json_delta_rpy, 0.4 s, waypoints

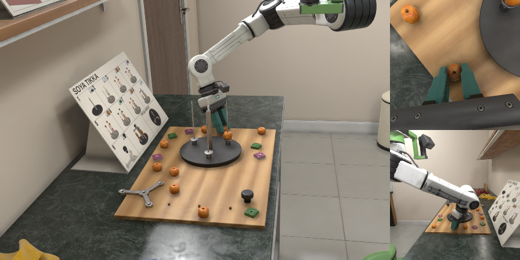R 706 -91 850, -35 20 -92, 49 87 0, 25. Base. Camera 475 1347 1494, 20 -89 -41, -98 -20 -6

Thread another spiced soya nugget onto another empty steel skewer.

{"arm": {"position": {"x": 1.8, "y": 2.6, "z": 39.9}, "rotation": {"roll": -0.1, "pitch": -0.5, "yaw": 0.5}, "grip": 0.24}, "base": {"forward": 0.1, "left": 0.0, "turn_left": 0.0}}
